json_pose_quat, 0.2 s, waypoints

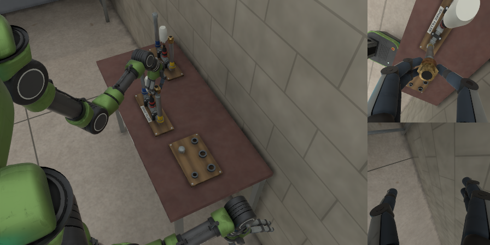R 582 -235 1007, 55 -11 -83, 82 -13 56, 126, tips 0 -75 146, 12 74 147, -12 74 147. L 557 546 1027, -4 -2 -100, 90 42 -4, 25, tips 0 22 144, 12 -20 146, -12 -20 146. Base. Camera 214 -511 2129, 26 58 -78, 90 -43 -1
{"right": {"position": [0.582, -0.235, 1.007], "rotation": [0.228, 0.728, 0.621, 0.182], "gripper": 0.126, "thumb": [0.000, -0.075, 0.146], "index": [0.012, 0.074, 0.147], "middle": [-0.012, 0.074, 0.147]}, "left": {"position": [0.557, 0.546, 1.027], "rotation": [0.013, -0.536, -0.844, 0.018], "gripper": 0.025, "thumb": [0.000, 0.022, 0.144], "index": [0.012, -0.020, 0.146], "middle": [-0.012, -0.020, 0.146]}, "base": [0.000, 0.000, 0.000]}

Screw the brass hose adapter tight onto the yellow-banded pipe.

{"left": {"position": [0.557, 0.546, 1.025], "rotation": [0.015, -0.536, -0.844, 0.020], "gripper": 0.010, "thumb": [0.000, 0.000, 0.136], "index": [0.012, 0.000, 0.138], "middle": [-0.012, 0.000, 0.139]}}
